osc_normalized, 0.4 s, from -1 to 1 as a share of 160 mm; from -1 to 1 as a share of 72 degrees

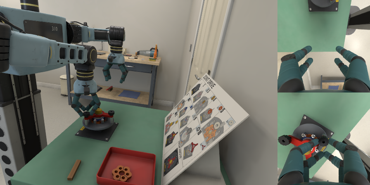R 330 -71 99, -1 0 -100, -82 -57 0, 20, tips 18 -18 130, 19 18 130, -19 6 127, -19 -6 127. L 355 172 175, 0 0 -100, -100 -4 0, 60, tips 18 38 131, 19 -38 131, -19 -38 131, -19 38 131. Base. Camera 647 -584 403, -20 92 -34, 97 24 9

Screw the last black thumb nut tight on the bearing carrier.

[-0.036, -0.053, 0.001, 0.000, 0.002, 0.432, 0.66, -0.003, -0.069, 0.017, 0.000, 0.104, 0.042, 0.000, 0.028, 0.010, 0.000, -0.034, 0.010, 0.000, 0.000, 0.000, 0.000, 0.000, 0.000, -0.07, 0.000, 0.000, 0.000, 0.000, 0.000, 0.000, 0.000, 0.000, 0.000, 0.000, 0.000, 0.000, 0.000, 0.000, 0.000]
